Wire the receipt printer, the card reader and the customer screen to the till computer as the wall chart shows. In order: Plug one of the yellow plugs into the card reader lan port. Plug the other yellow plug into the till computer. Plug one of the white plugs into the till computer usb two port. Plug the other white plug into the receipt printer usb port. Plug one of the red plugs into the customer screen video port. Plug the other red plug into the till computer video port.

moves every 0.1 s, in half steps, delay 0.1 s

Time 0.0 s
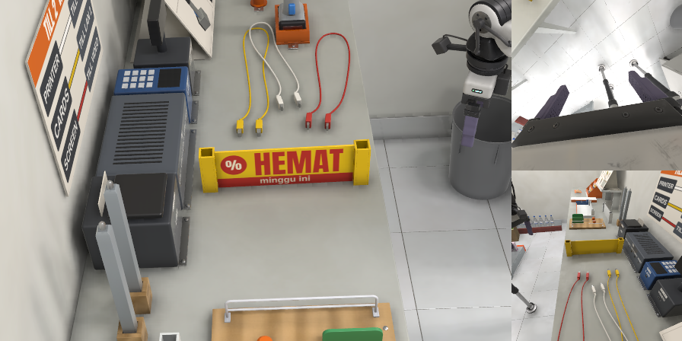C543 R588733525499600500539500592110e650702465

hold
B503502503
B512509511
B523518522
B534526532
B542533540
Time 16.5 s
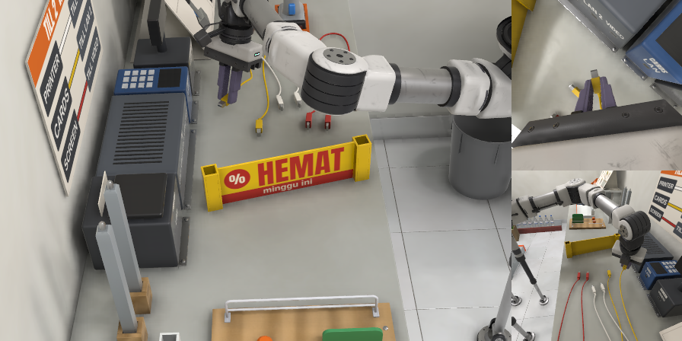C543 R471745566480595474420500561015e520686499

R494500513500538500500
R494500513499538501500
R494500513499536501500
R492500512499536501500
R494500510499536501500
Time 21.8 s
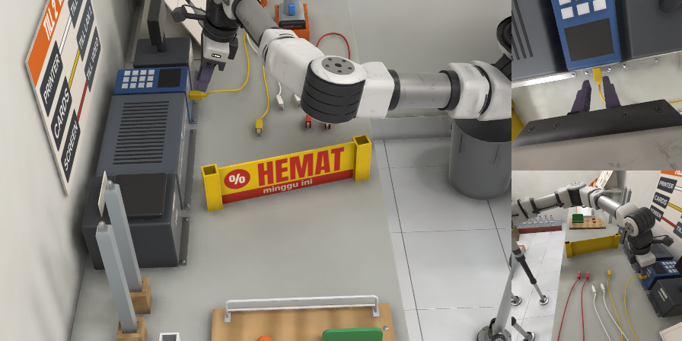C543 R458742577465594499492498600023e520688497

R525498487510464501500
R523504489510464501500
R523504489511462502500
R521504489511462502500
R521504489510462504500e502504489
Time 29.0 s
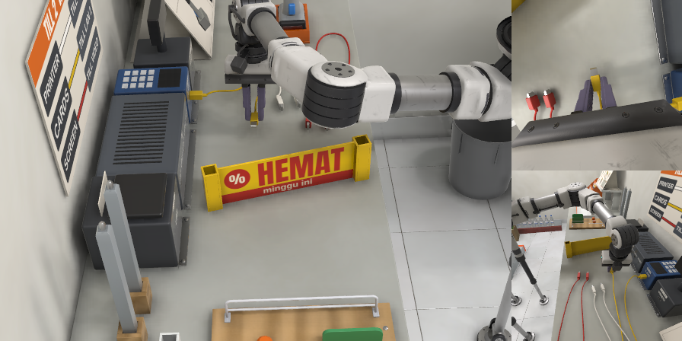C543 R485753561497596471400500509015e521689495

R484472473497536500500
R484492470497540500500
R484498470499540501500
R486500471499538501500
R484500473499538501500
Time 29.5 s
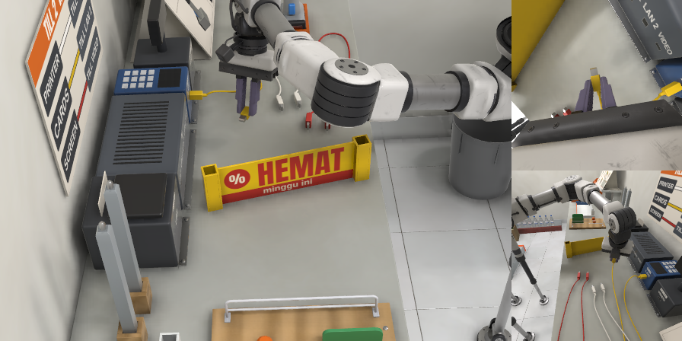C543 R481745553486595472410500543015e525684486

R484500473497540500500
R484500470497540500500
R483500471499538501500
R484500473499538501500
R484500473499540501500
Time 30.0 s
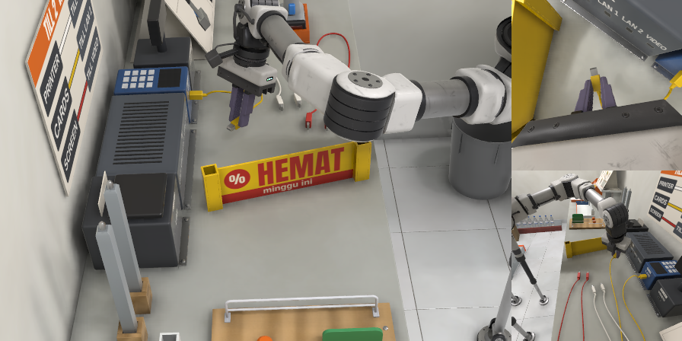C543 R476745546476594477431500572015e530684477

R486500474500540500500
R484500473501538501500
R486500471500538503500
R487500472499540501500
R486500474499540501500
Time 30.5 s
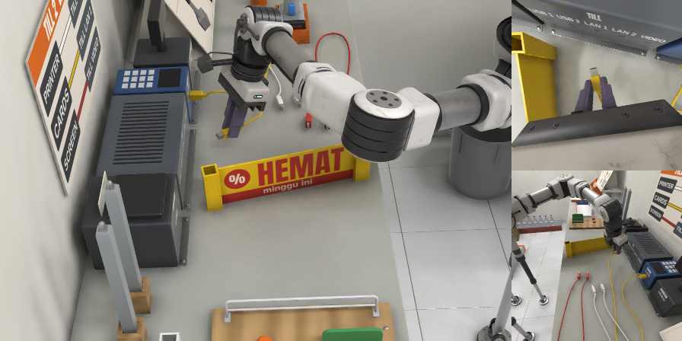C543 R473745539468594485458500591015e535685469

R483502474500540503500
R480504474500538503500
R475514477500532503500
R468522482500526500500
R467526489500516500500
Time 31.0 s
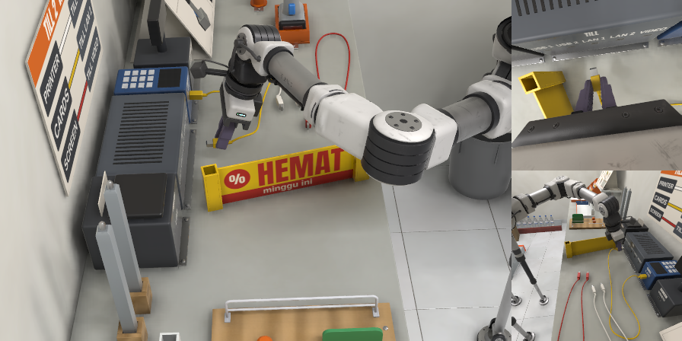C543 R468746532463593497491500600015e541688460

R471522496
R484512499
hold
R500500500
hold
hold
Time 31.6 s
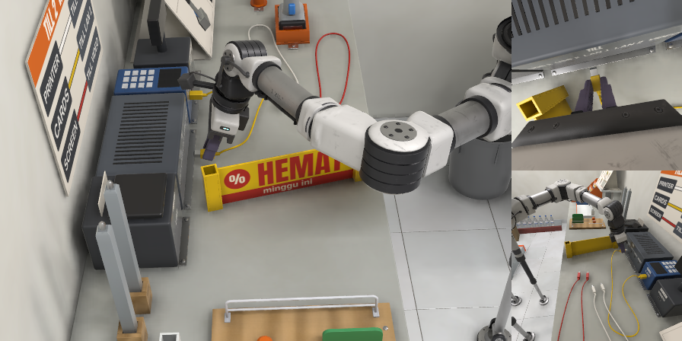C543 R462751531463593499498500600015e540692460

hold
hold
R501500501
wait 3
R493498505500502500500
R488498511
R485498514500500497500
R487500512
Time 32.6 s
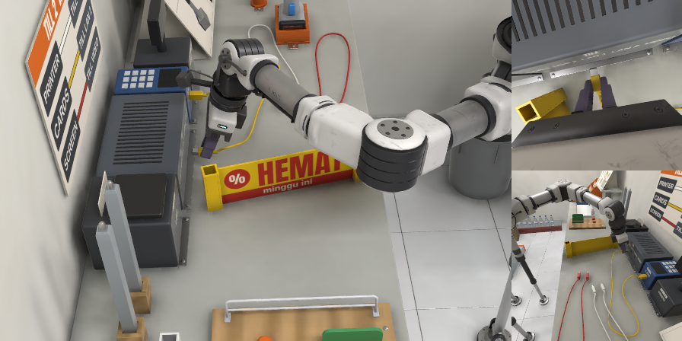C543 R460751533464593499498500600015e538692462

R486498506
R487500502
R489500501
R487500499
R487498499
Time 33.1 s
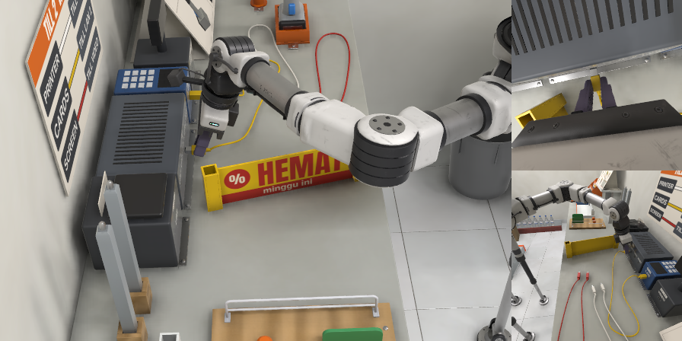C543 R457751534464593499498500600015e536692464

R486500501
R484498499
R484498499
R482498500
R479498500
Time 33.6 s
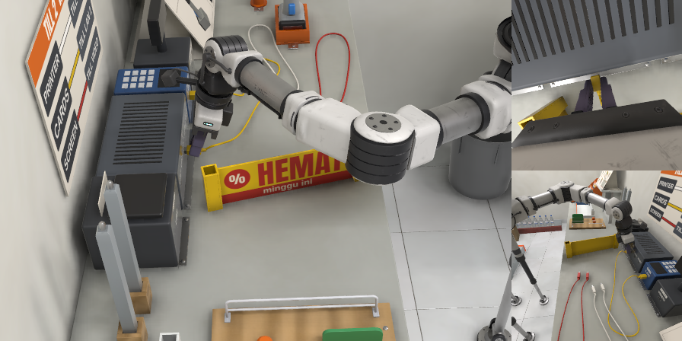C543 R455751534466594499498500600015e535693466

hold
hold
R487500499
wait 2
R496500499
R503500500
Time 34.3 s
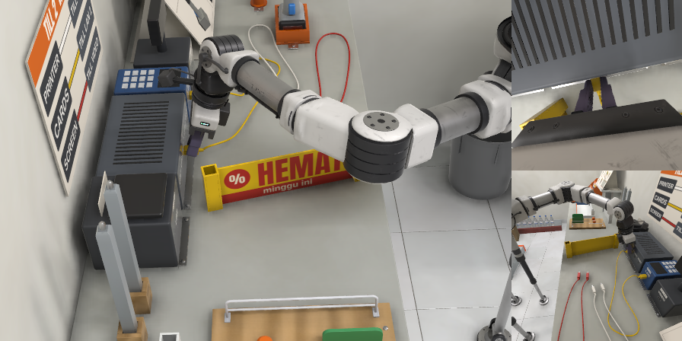C543 R454751534466594499498500600015e534693467

hold
R503498500
hold
hold
R503498500500500500510
R503498500500500500507
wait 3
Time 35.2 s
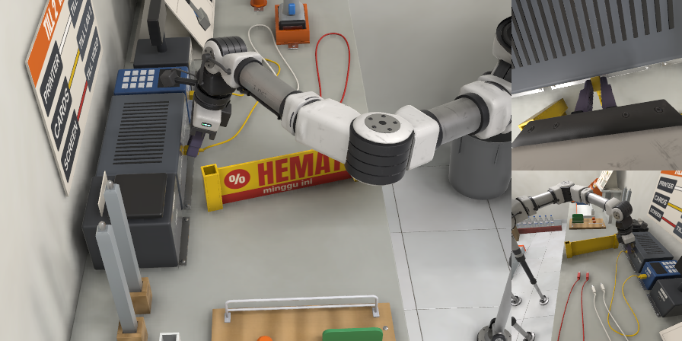C543 R455751534464593499498500600022e535693466

hold
R506490500
R516472501
R526456504497494500500
R535448512496484499500e502466510
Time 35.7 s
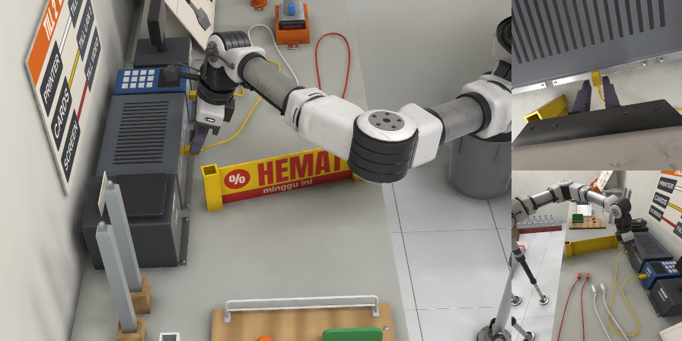C543 R457747534464593499498500600022e536691465

R537458519491474498500e491464525
R531480522489468498500
R523498526488464495500
R521504527488462495500
R524502527488462495500
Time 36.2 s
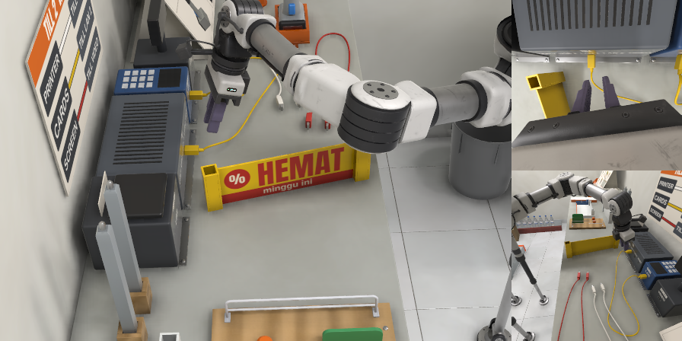C543 R465740540470593480468510594022e531682475

R524502527488464495500
R523502526490464494500
R524504527491464492500
R526502528491464492500
R524502530491464492500
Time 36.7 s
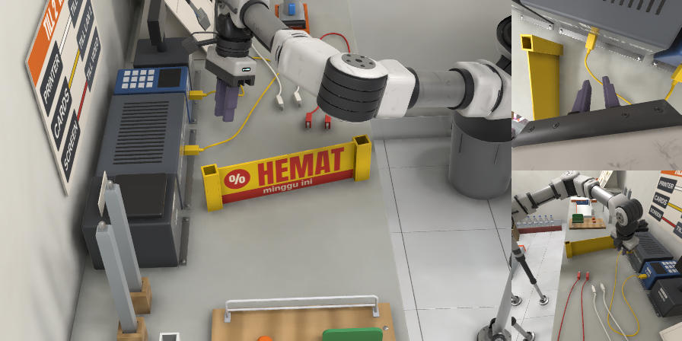C543 R471741546483592466443519580022e526680487

R524502530493462493500
R524502530494462492500
R526502528494464489500e486506549
R526504531494464489500e492492551
R526504531495464490500e493494547
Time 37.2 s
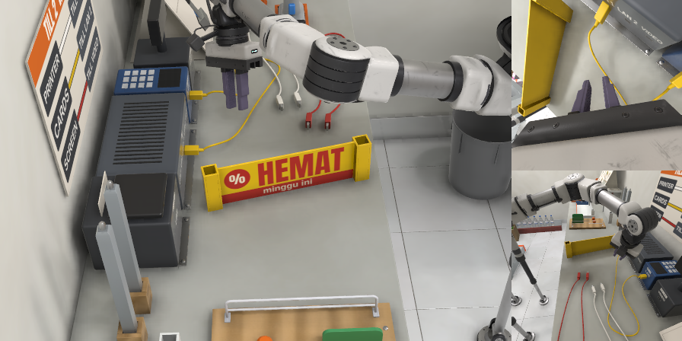C543 R478742555507590457420531552022e521681503

R526500531495464490500
R526502531497464489500e492506539
R526502534497464489500e497496540
R526502534498464490500e496500534
R526502534499462489500e494510527
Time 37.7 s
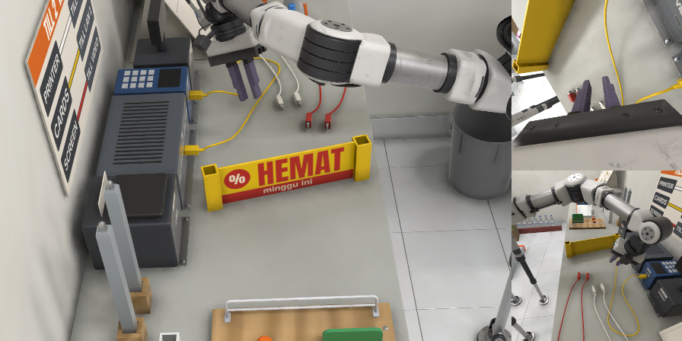C543 R485742563527587459411539525022e520681512

R526504534499462489500
R525502535499464489500
R526504537501464487500
R525508538502464489500
R525520538502468491500
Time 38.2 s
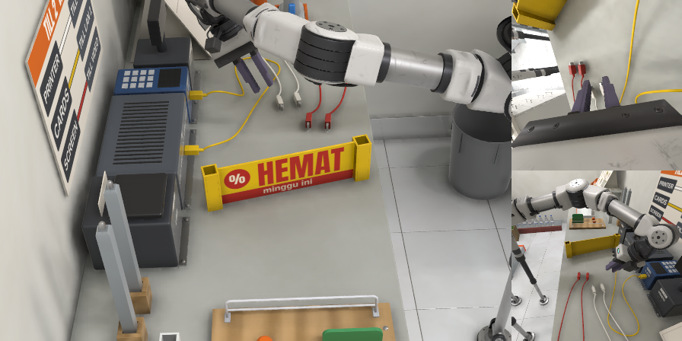C543 R492743573550583474413549492022e518686518

R522534536502474491500
R519540527503482494500
R511538518
R506526508
R503512503500500500500
